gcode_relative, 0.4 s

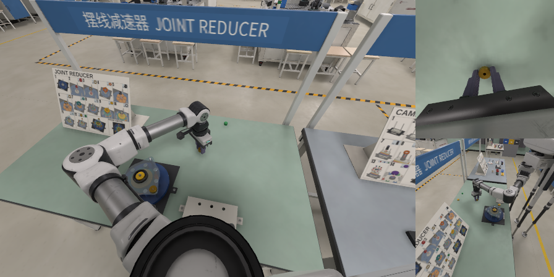R 710 -48 818, 0 0 -100, 88 48 0, 25. Base. Head -9 49. Camera 247 -12 1419, 65 -10 -75, -15 -99 0

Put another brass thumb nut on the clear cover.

G91 G1 X-18.2 Y37.8 Z27.6 A0.0 B-0.1 C19.8 S0.4
